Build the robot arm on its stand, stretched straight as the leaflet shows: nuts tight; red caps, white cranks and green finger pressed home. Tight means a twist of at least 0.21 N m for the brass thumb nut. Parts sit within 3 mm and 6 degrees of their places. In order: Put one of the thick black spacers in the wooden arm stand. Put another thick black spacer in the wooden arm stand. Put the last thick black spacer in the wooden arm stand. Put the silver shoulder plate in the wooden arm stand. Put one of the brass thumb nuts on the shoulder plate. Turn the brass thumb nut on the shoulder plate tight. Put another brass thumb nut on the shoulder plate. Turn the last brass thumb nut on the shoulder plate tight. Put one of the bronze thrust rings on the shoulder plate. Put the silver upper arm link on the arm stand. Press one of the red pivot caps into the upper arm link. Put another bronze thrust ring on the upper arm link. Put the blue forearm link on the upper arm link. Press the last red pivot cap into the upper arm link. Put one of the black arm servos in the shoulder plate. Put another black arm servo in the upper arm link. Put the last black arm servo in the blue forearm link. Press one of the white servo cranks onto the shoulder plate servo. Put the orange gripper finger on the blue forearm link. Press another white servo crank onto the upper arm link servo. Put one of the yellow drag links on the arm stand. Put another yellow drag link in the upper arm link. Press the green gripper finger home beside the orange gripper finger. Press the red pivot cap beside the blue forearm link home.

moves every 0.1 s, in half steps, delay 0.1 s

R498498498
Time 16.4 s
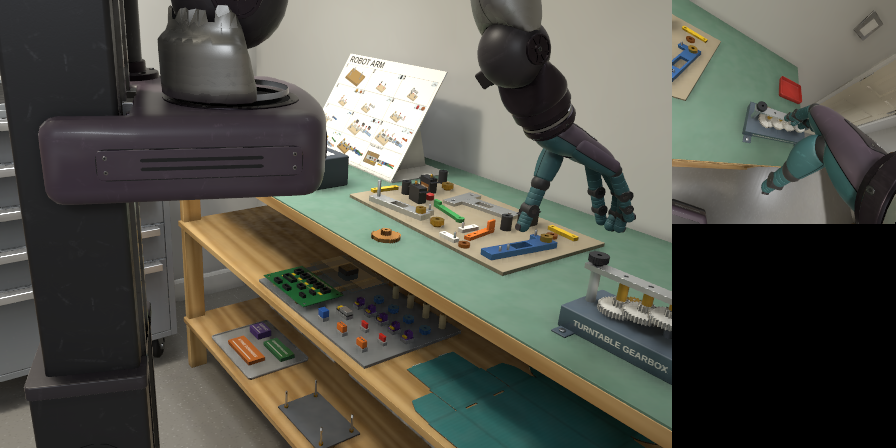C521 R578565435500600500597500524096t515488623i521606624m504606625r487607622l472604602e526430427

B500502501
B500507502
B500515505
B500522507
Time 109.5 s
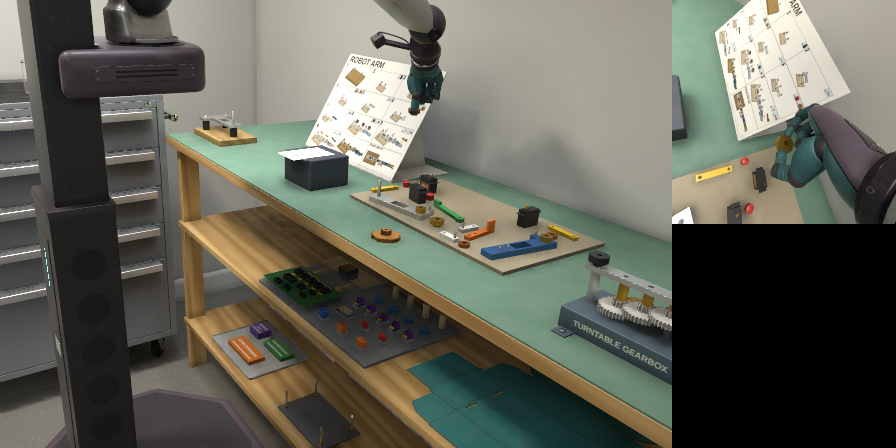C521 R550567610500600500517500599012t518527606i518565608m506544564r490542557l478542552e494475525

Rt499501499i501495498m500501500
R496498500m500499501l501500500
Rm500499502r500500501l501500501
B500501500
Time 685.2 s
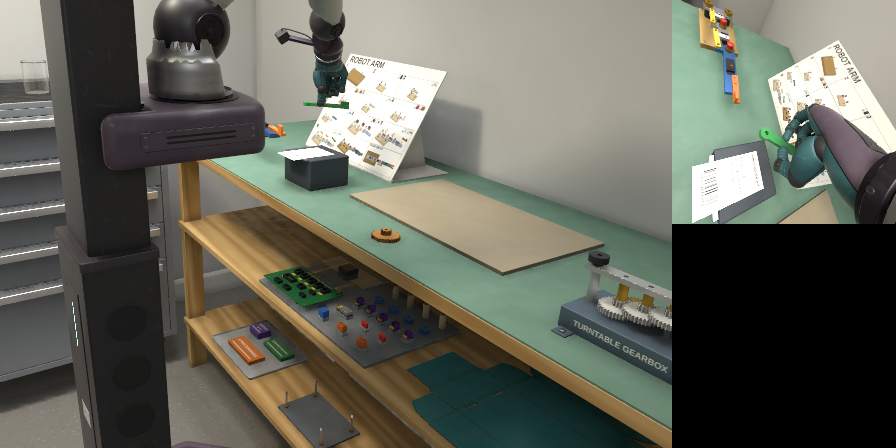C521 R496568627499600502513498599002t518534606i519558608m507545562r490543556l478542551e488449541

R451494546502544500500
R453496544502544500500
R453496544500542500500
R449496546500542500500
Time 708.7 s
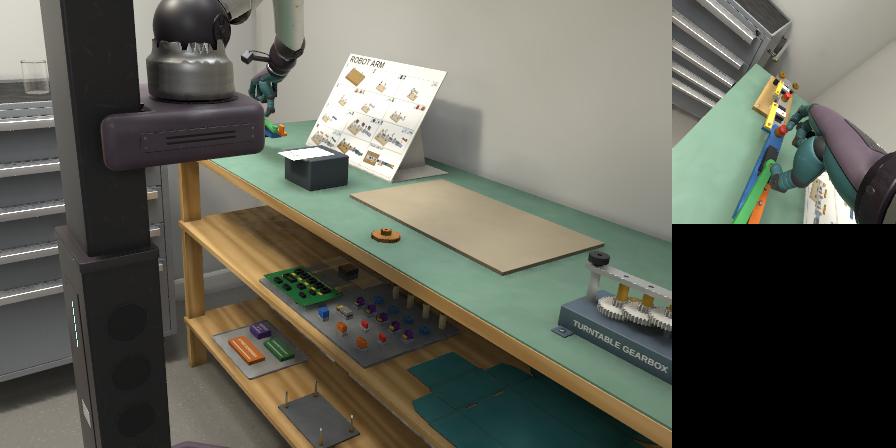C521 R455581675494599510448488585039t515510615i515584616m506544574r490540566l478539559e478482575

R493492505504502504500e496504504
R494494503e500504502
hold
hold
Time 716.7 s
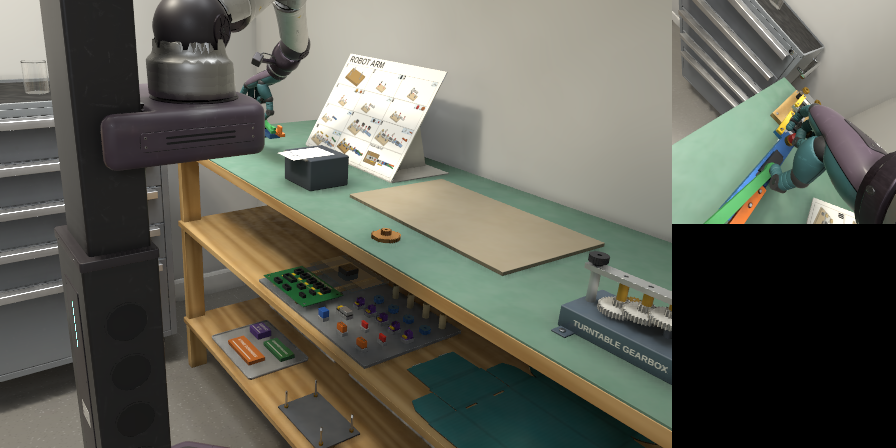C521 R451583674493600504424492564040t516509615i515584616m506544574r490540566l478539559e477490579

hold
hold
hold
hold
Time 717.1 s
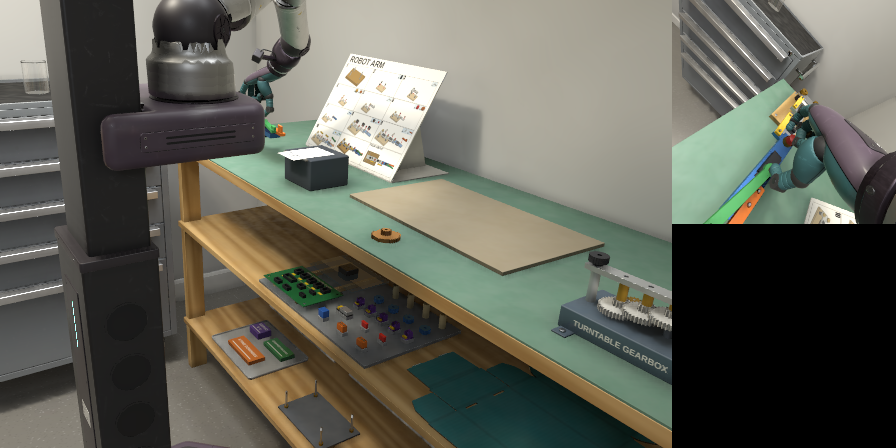C521 R451581674492600504424491565039t516510615i515584616m506544574r490540566l478539559e477489579

R500496500502506500500
R502496502504516502500
R504494502504526502500
R506494503504534502500
R506494503504536504500
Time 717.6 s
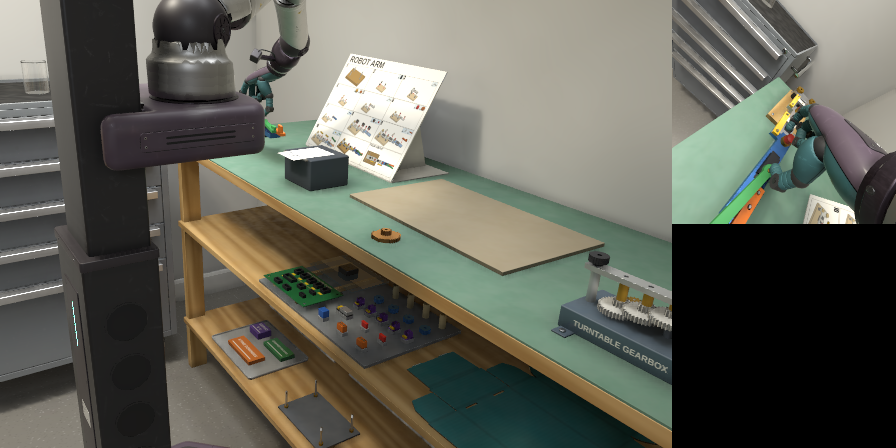C521 R451581674492599506429490569039t516510615i515584616m506544574r490540566l478539559e478487578

R508494503504538504500
R506496501504532504500
R506494501504526502500
R504496500504516502500
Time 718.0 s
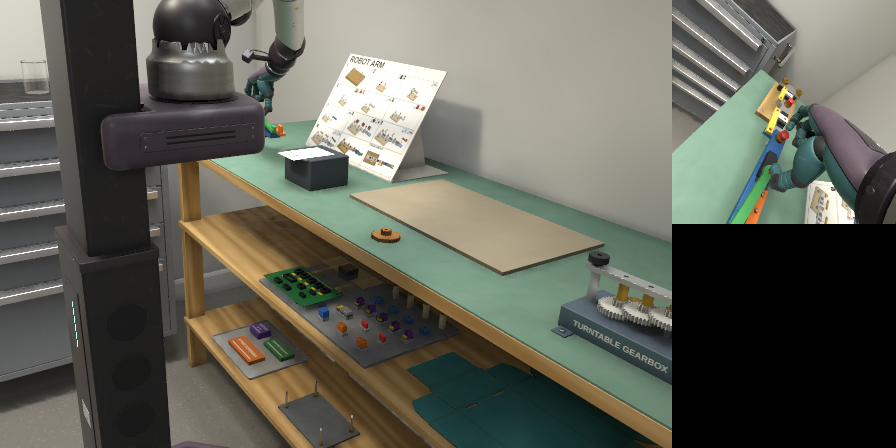C521 R453580675492599510444487582039t516510615i515584616m506544574r490540566l478539559e478483576

hold
hold
hold
hold
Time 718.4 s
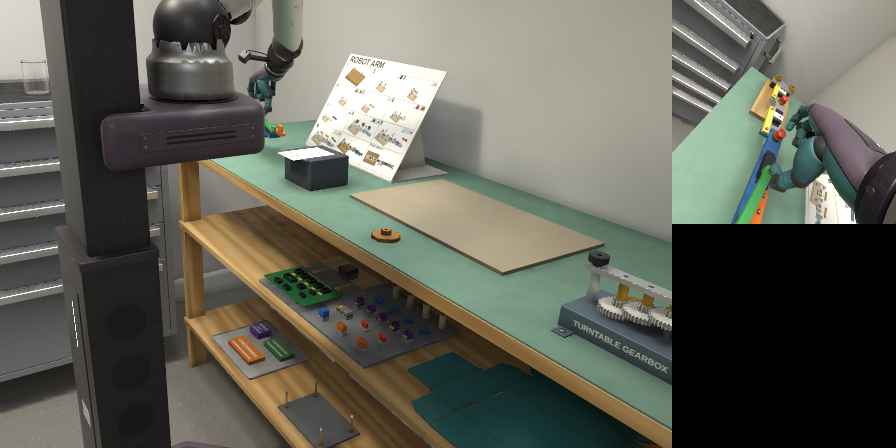C521 R453580676492599512450485586039t516510615i515584616m506544574r490540566l478539559e479482575

hold
hold
R498498498
hold
hold
R498498496
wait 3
R502504498494500497500
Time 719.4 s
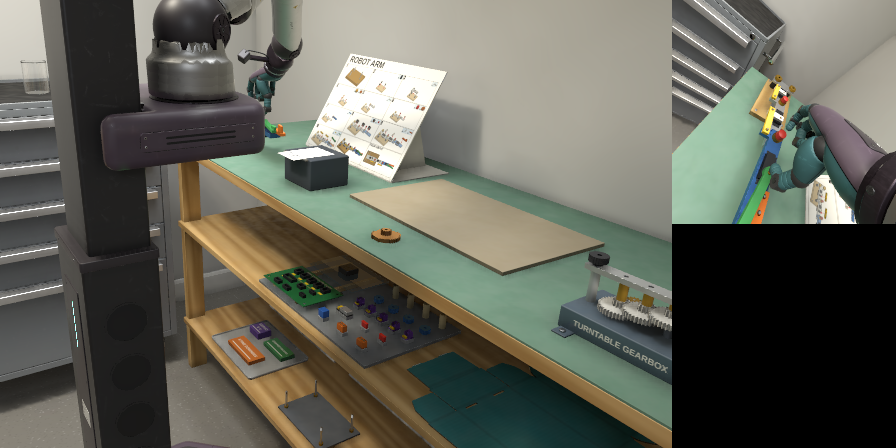C521 R453580676492599512450485586039t516510615i515584616m506544574r490540566l478539559e479482575

R502508498489500493500
R500510498489500491500
R500510498
R500512498
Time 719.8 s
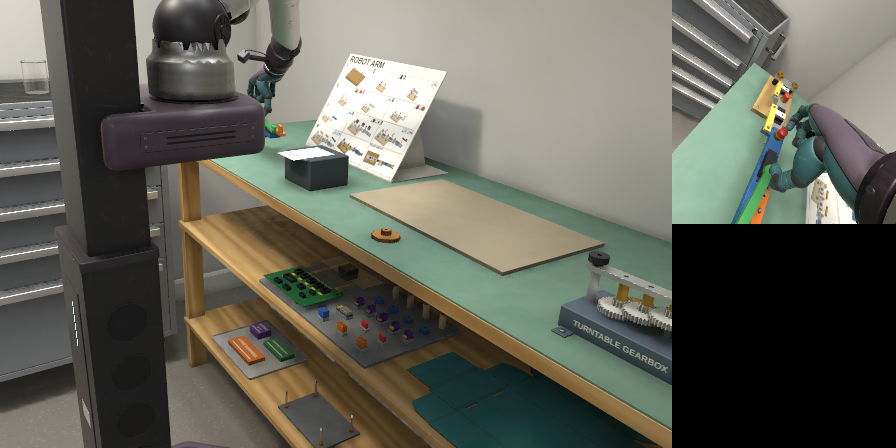C521 R453581676495600508450490586039t516510615i515584616m506544574r490540566l478539559e475482577

R502512498500498500500
R500508496500492500500
R497506494500484500500
R495504493
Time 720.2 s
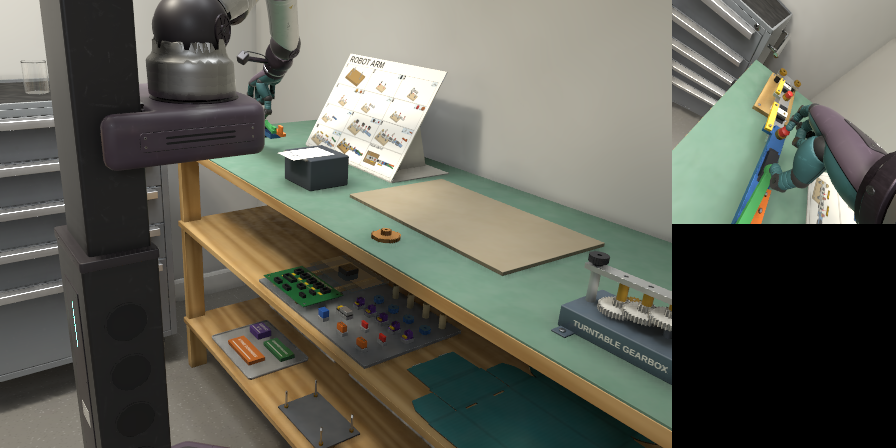C521 R453583676496600507449492585039t516510615i515583615m506544574r490540566l478539559e474483578

hold
Ri500501501
hold
hold
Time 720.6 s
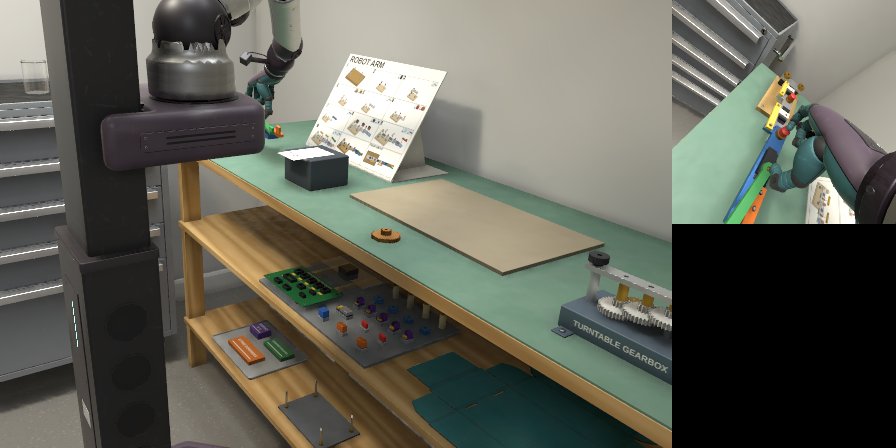C521 R453583676495600507444491582039t516510615i515584615m506544574r490540566l478539559e475484578

R500504496500498500500
hold
R500506496500490500500i501501501
R500504496500486500500
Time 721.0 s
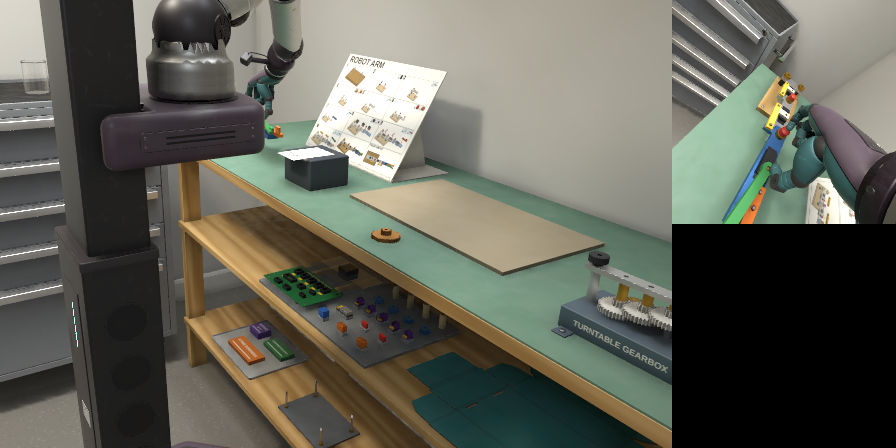C521 R453583676495600507443491582039t515510615i515584615m506544574r490540566l478539559e476484577

R500504496500486500500
hold
R500504496
hold
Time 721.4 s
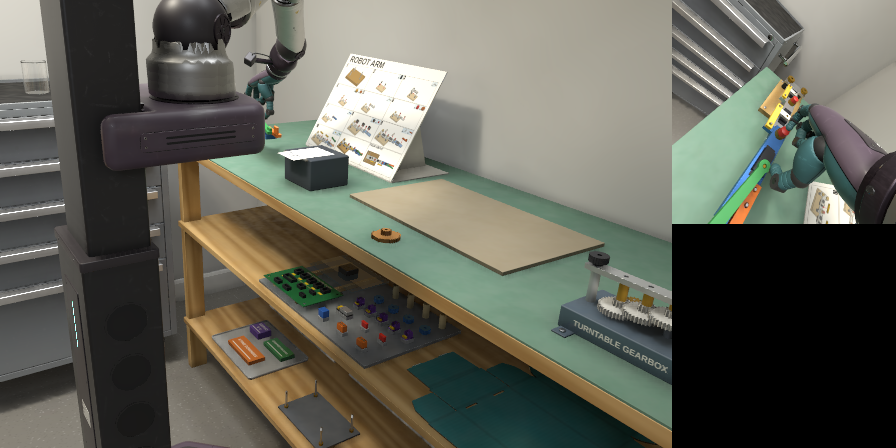C521 R453583676494600508438490578039t515510615i515584616m506544574r490540566l478539559e477486578

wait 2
R500506496500498500500
R502506496500494502500i499501501
R502506498500488500500e498516504
R504506498500484500500
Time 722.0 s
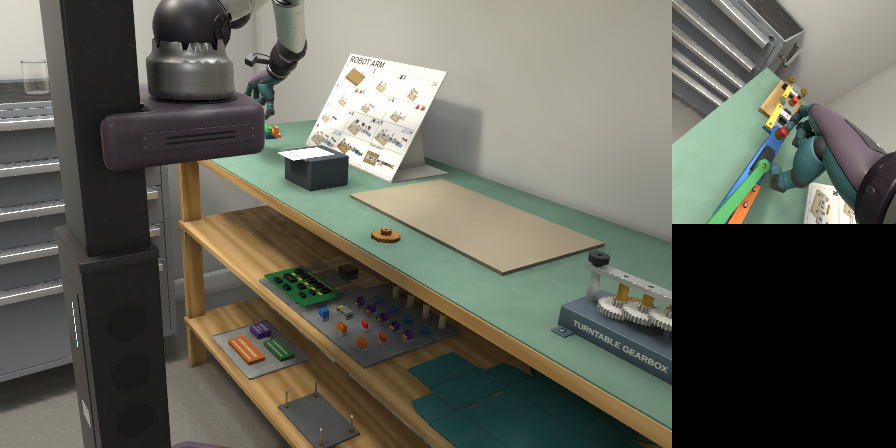C521 R453583676493599508437490577039t515510615i515584616m506544574r490540566l478539559e478487578

R504504500500484498500i500500501
R502506498498488500500
hold
hold
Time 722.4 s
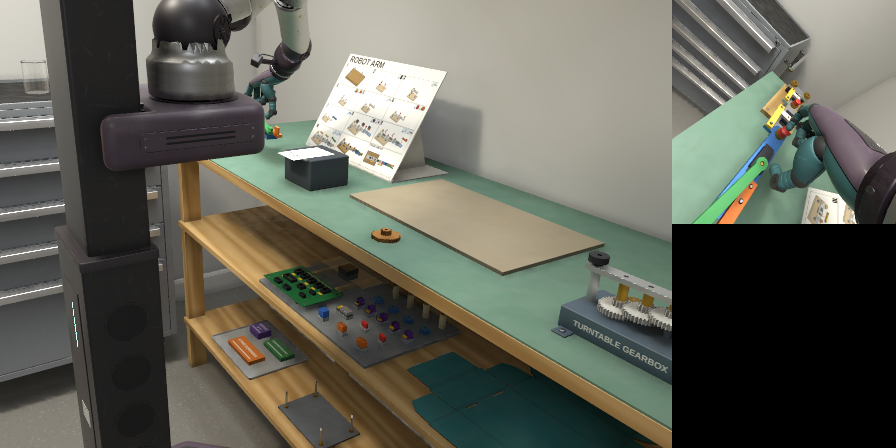C521 R454583676493599508431489572039t516510615i515584616m506544574r490540566l478539559e478490579

hold
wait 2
R500506496500498500500
R500506496502494500500
R502506498500490500500i500499500
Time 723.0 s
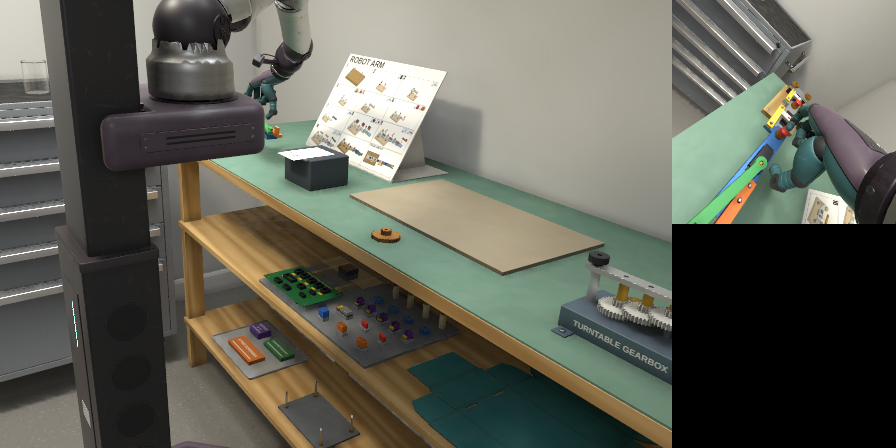C521 R454583676492599508431489571039t516510615i515584616m506544574r490540566l478539559e478490579

R502506498500486498500
R502506498498486498500
R502504498500488498500
R500504496
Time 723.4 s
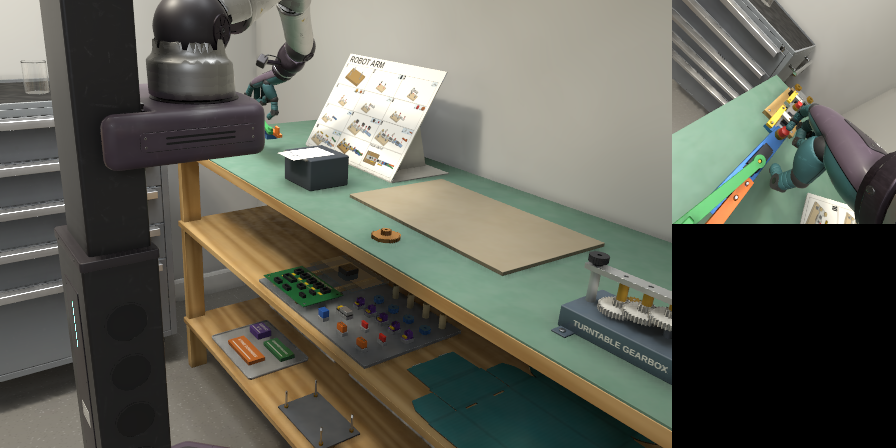C521 R454583677491599508426488567039t516510615i515584615m506544574r490540566l478539559e479493579

hold
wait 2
R499506494i501499501
R499506494500500500500
R502506496500496500500
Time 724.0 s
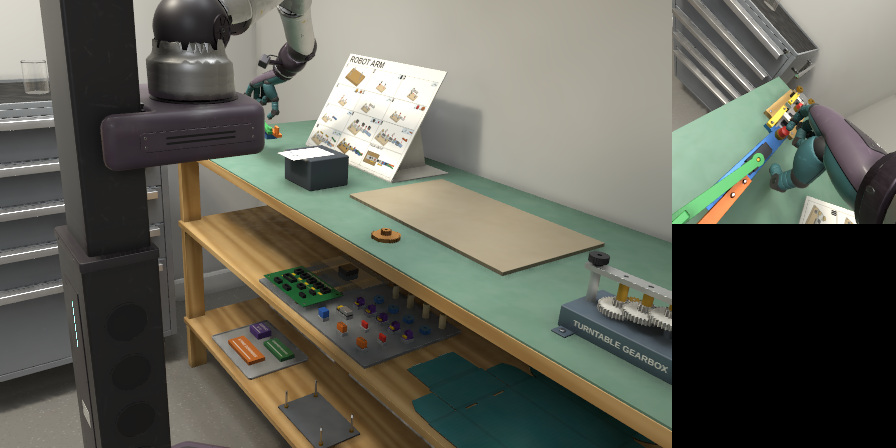C521 R454583677491599508424488564039t516510615i515584615m506544574r490540566l478539559e479494580

R502506498500490500500
R502506498500486500500
R502506498500486500500
R502506496498490498500
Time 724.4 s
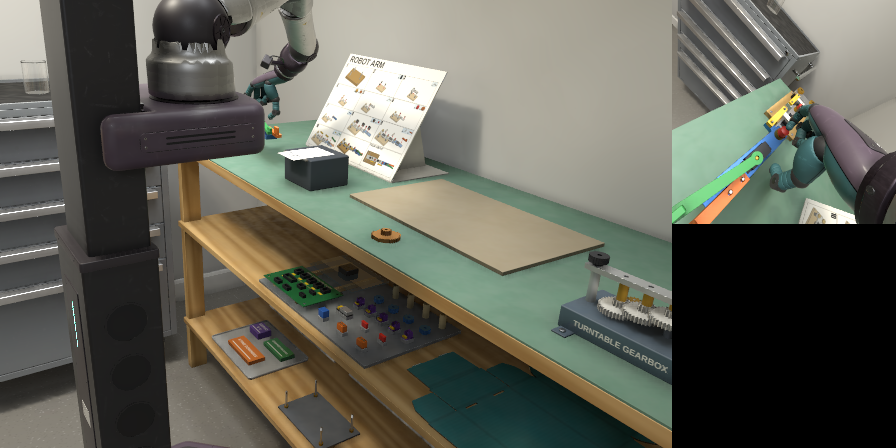C521 R455583677490599509422487561039t516510615i515584616m506544574r490540566l478539559e479496580

R500506496498494498500i500498500
hold
hold
hold
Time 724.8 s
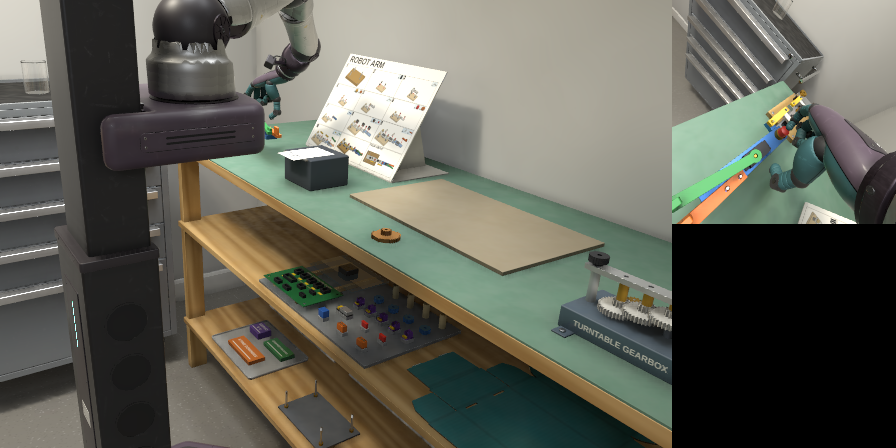C521 R455583678490599508420487558039t516510615i515584615m506544574r490540566l478539559e479498581

R499506494500498500500
R500506496502498500500
R502506496502494500500i500497501
R502506498500490500500
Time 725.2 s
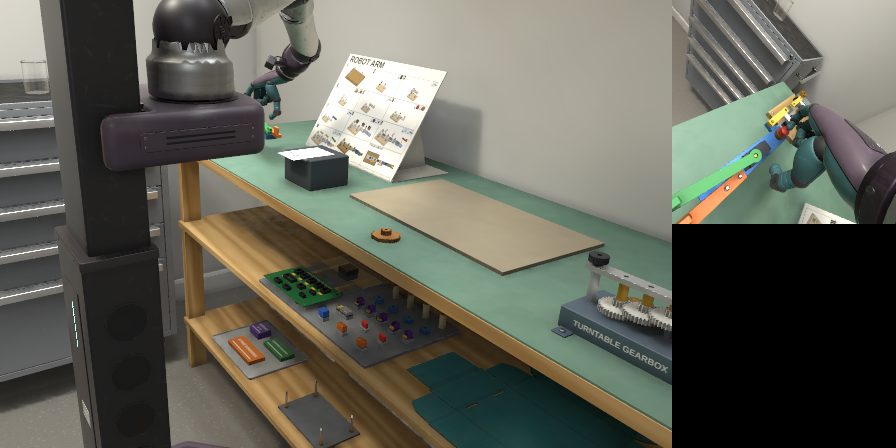C521 R455583678489599509419486557039t516510615i515584615m506544574r490540566l478539559e479498581

R502506500500486498500i501497501
R502506500498484498500
hold
R502506496498492498500
